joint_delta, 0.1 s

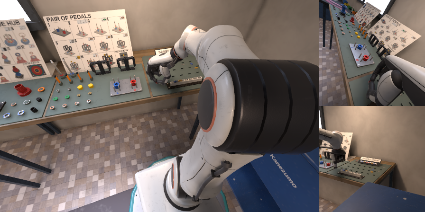R joints 24 -6 116 24 64 -93, 529 -71 27, 0 6 -100, 84 54 3, 0, tips 24 55 154, 26 77 157, 9 63 92, -14 59 83, -29 57 75. Torso joints 251. Base. Camera 12 110 510, 59 -21 -78, -36 -93 -1

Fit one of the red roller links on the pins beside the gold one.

R503495499497501510501t501504498i501497499m500500501r500500500l501500501 B500500500
